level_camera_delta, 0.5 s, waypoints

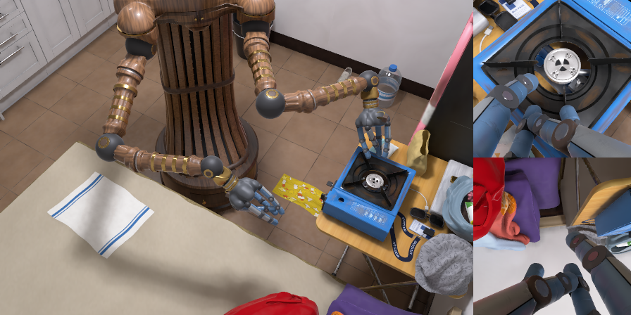R 118 1409 814, 75 55 -37, 66 -67 34, 0, tips 0 27 161, 32 5 190, -1 36 190, -33 4 190. L 548 1392 1093, 15 74 -66, -59 -47 -66, 0, tips 0 -26 162, 32 -5 189, -1 -34 190, -32 -3 190. Camera 1810, 0 79 61, 100 0 0

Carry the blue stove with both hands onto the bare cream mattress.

R593520496500481500500t500501499i500500499m500497500r501500500 L539501539494510498501t500496496i500500500m500502500r501500499
